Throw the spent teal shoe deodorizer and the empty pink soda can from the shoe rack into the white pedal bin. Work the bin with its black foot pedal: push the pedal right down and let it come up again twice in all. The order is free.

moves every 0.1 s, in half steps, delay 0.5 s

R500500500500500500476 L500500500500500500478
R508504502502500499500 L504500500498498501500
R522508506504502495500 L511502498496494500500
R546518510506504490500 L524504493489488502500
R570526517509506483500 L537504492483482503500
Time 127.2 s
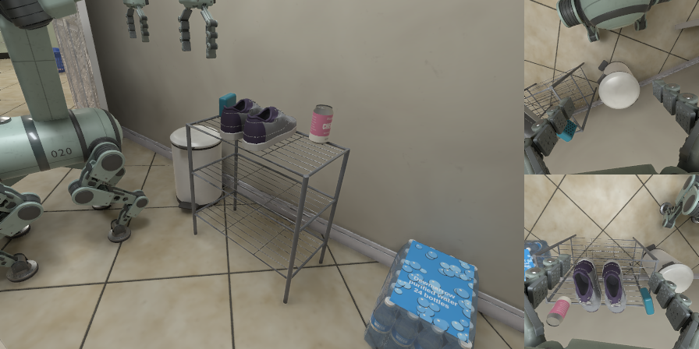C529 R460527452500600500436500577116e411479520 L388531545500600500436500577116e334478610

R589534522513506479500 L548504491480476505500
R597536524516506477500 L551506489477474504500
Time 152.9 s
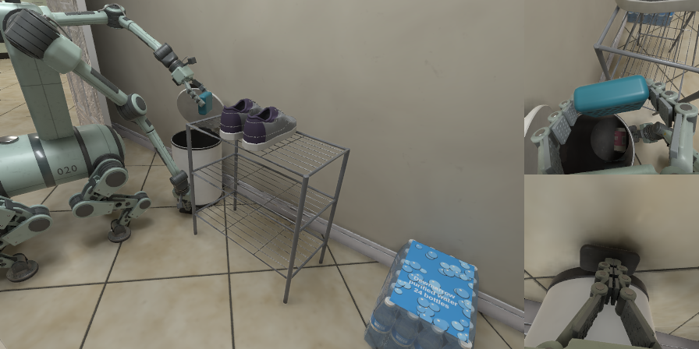C529 R421719541501593538402494518000e384586515 L445588553570570487484497401094e339518612

L470548527500488500500
L482530517
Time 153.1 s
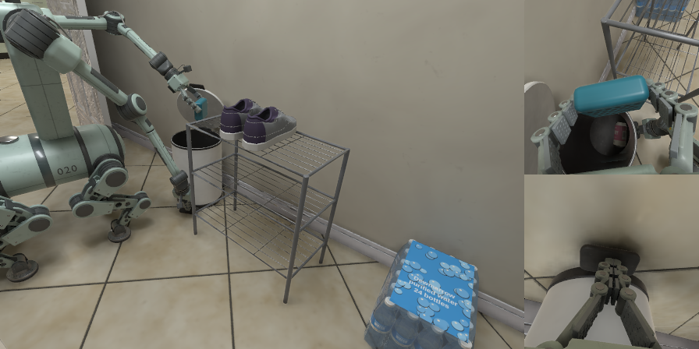C529 R421719541501593538402494518000e384586515 L439596558570570491492496400094e335525615

L492514507501498502500
hold
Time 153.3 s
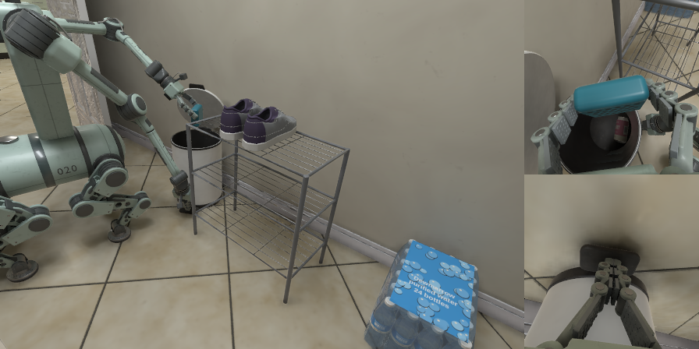C529 R421719541501593538402494518000e384586515 L433605563571570496498496400094e330532618

hold
L500500500
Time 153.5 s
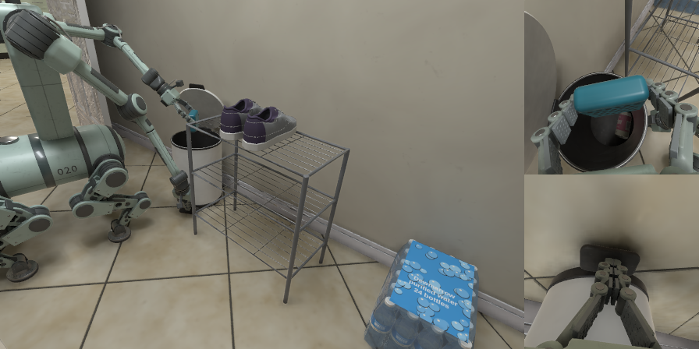C529 R421719541501593538402494518000e384586515 L428613567571570501504496400094e326538620

L500502500500500500522
hold
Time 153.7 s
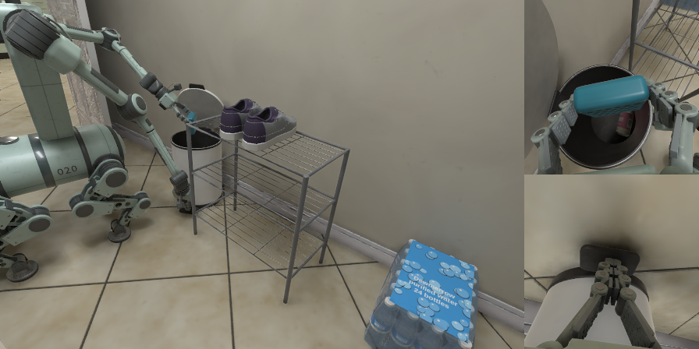C529 R421719541501593538402494518000e384586515 L426616569572570502506496400094e324541621

hold
hold
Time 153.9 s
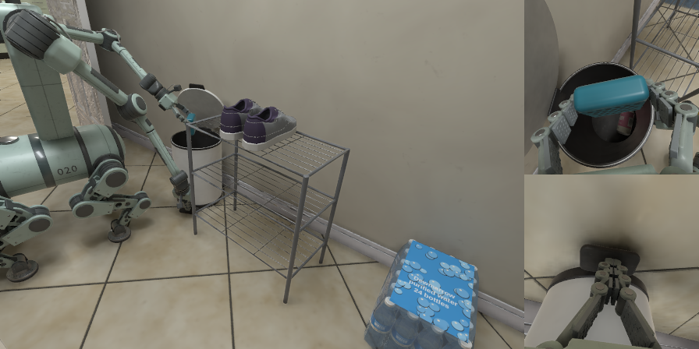C529 R421719541501593538402494518000e384586515 L426617569571570503507497400094e324542621

L500500500
hold
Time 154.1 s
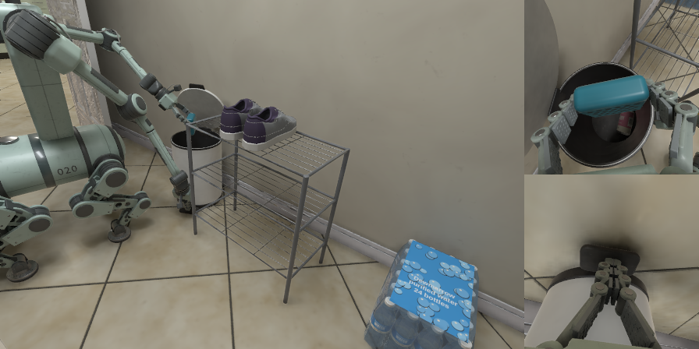C529 R421719541501593538402494518000e384586515 L426617569571570503507497400094e324541621

hold
hold
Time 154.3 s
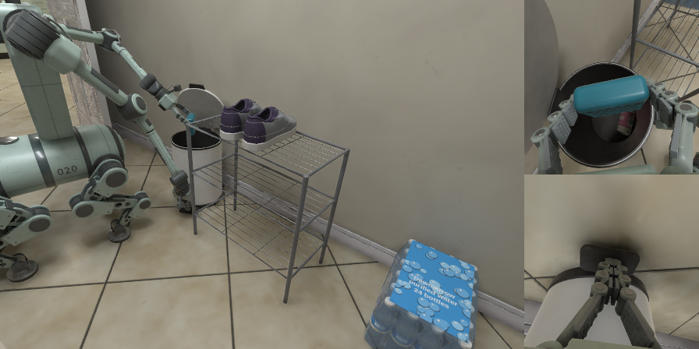C529 R421719541501593538402494518000e384586515 L426617569571570503507497400094e324542621

hold
hold
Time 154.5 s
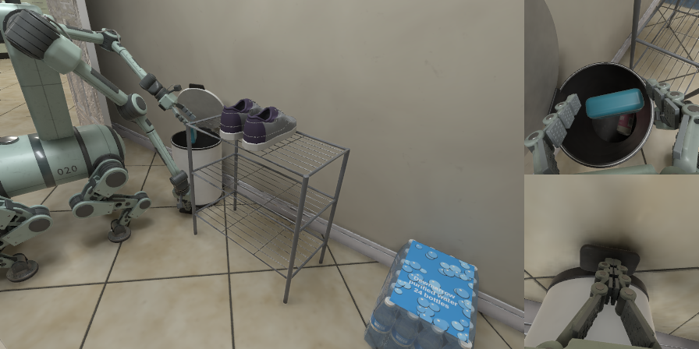C529 R421719541501593538402494518000e384586515 L426617569571570503507497400107e324542621

hold
hold
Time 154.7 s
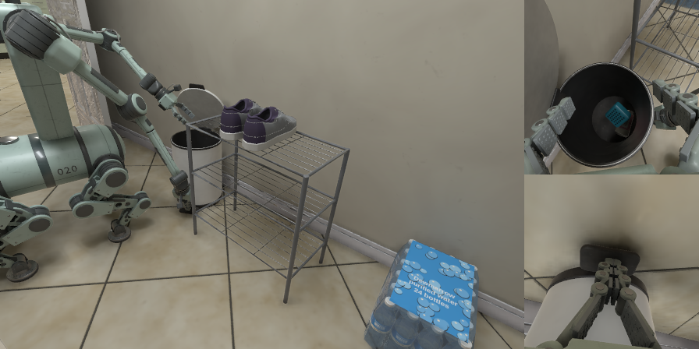C529 R421719541501593538402494518000e384586515 L426617569571570503507497400116e324542621

L501504502
hold
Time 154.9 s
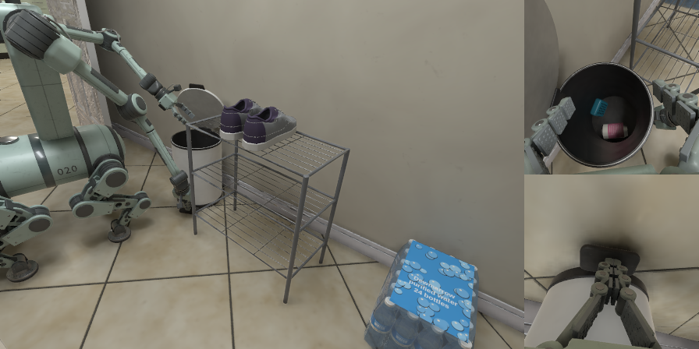C529 R421719541501593538402494518000e384586515 L426617569571570503507497400116e324542621

hold
hold
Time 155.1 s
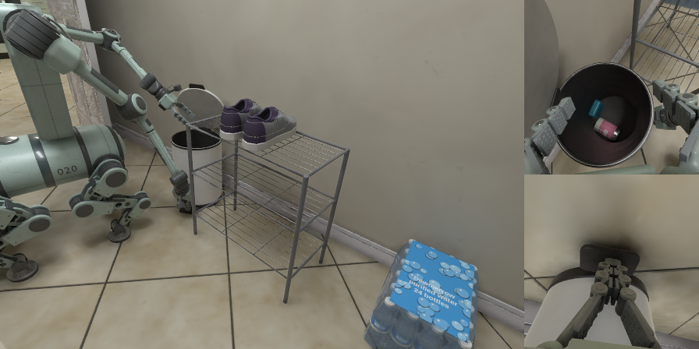C529 R421719541501593538402494518000e384586515 L426617569571570503507497400116e324542621

L489502502498498501500
L476502502498496501500
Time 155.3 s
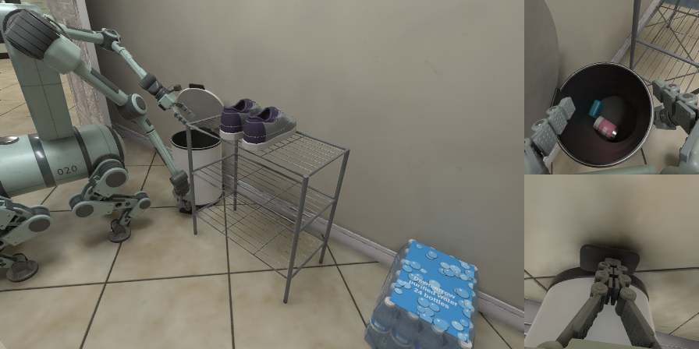C529 R421719541501593538402494518000e384586515 L426617569571570503507497400116e324542621

L454502508499494503500e473498513
L434500513500490504500e461494520
L420492517501490506500e451490524
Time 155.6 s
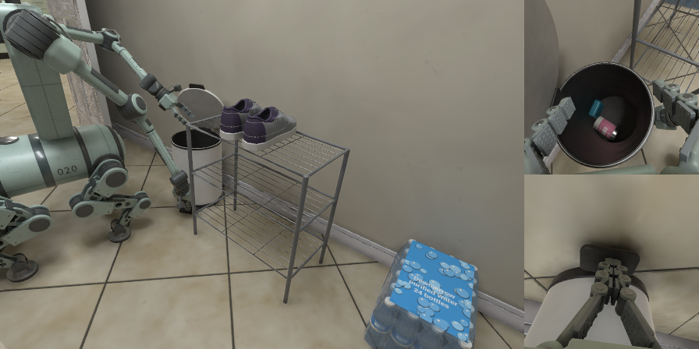C529 R421719541501593538402494518000e384586515 L426617570571570503507497400116e324542621

R499510498 L414484520505492509500e446482527
R499502498 L419468529508496509500e444466528
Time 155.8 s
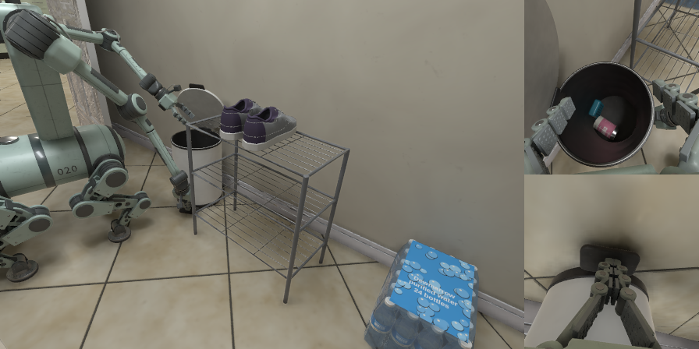C529 R421719541501593538402494518000e384586515 L425617570571570503508496400116e323542621

R499492498 L428458540510500508500e443450526
R500500500 L500500500500500500500
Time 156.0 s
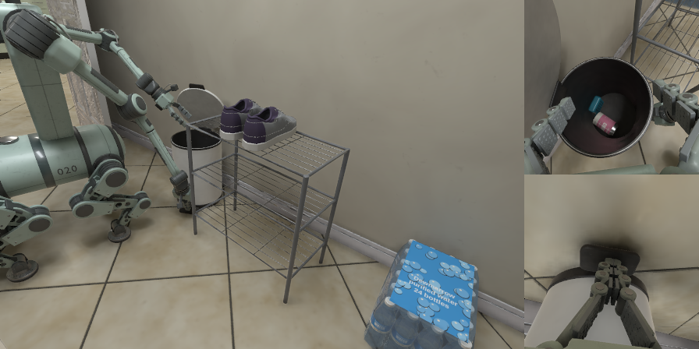C529 R421719541501593538402494518000e384586515 L420617570570571504510496401116e320542623

hold
hold
